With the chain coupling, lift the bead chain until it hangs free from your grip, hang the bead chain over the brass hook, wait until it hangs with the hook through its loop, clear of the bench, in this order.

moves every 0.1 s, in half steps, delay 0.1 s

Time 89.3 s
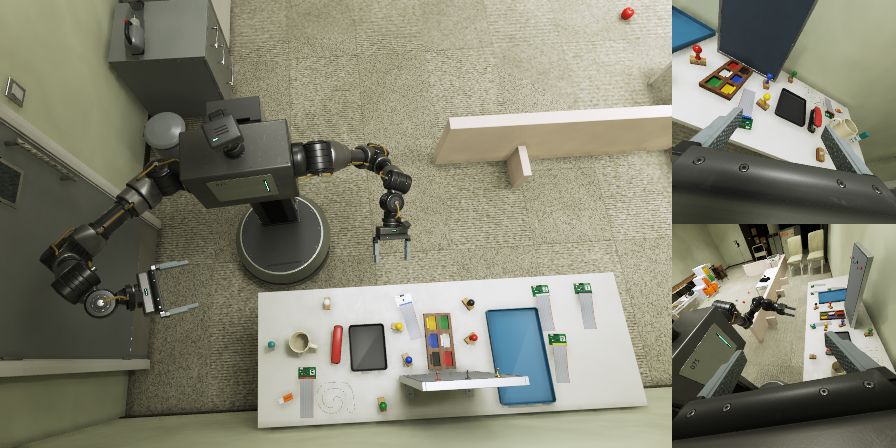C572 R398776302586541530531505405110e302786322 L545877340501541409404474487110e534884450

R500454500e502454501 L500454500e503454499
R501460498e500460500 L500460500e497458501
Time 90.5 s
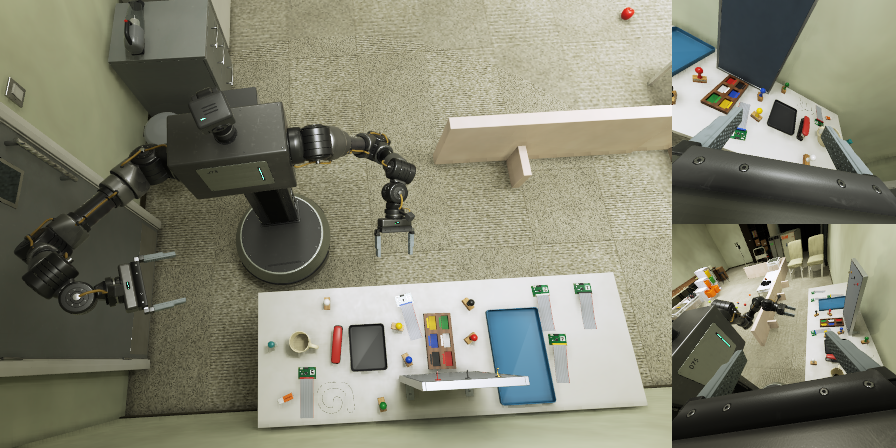C572 R398756302586541530531505405110e301766321 L545857340501541409404474487110e532864450

R500498500
hold
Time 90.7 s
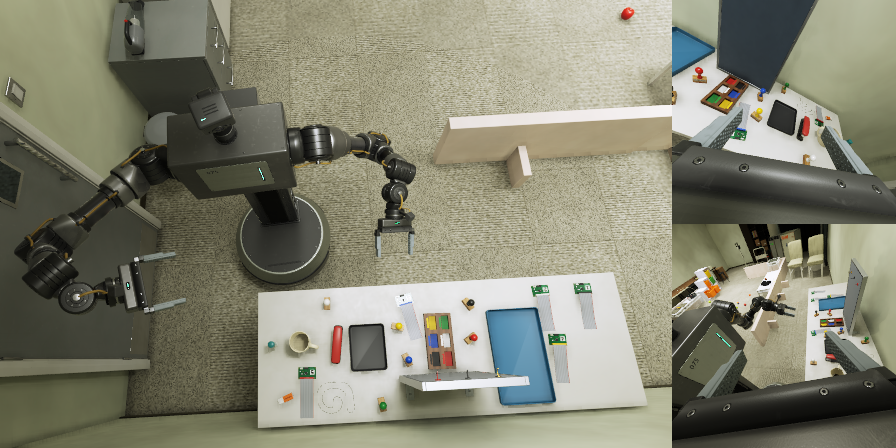C572 R398756302586541530531505405110e301766322 L546857339501541409404474487110e532864450

B500500501
B500500505
B500500513
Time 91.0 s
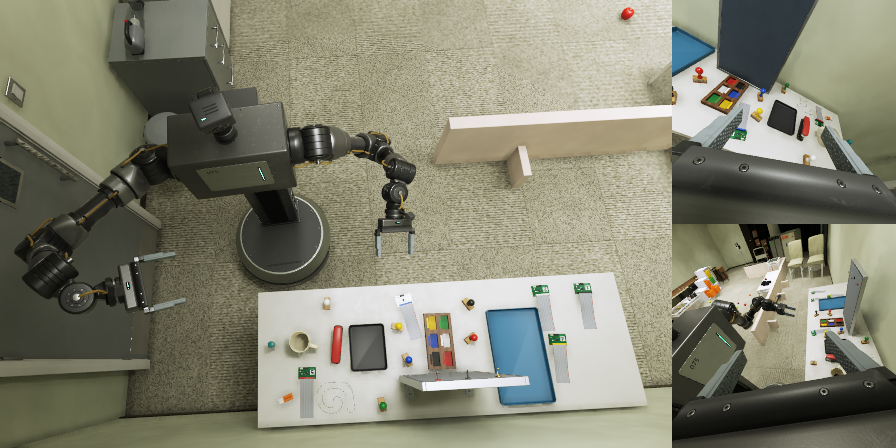C572 R398756302586541530531505405110e301766321 L546857340501541409404474487110e532864450

L500500500 B500500523
R504500500 L502500501 B500500531
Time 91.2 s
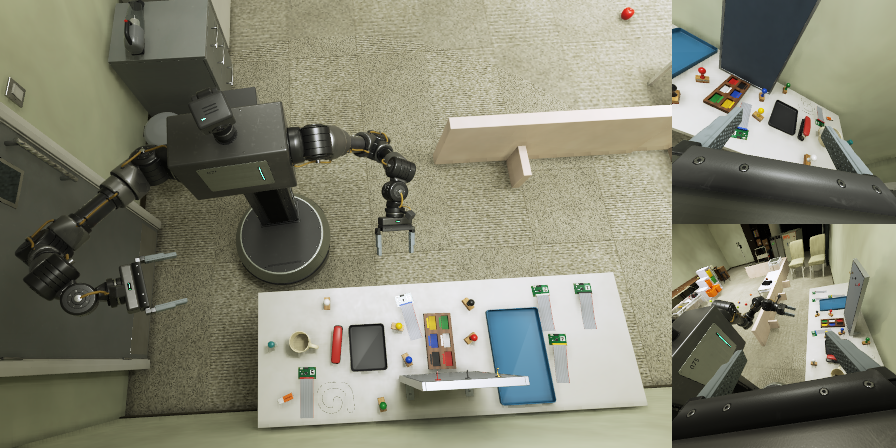C572 R400756302586541532532505406110e303766320 L547857342503541409405474485110e532864452

B500500539
L502500504 B500500546
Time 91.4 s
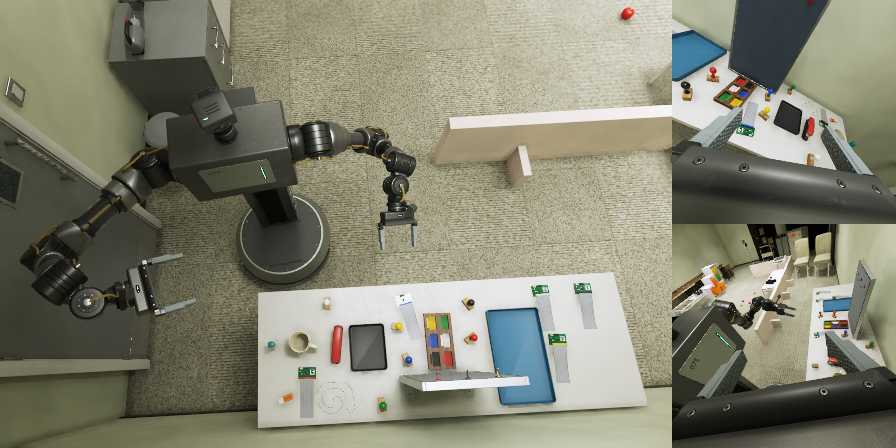C572 R406756301584541535537505407110e308766315 L550857348507541409405474481110e530864458

R502500501 B500500552
B500500559
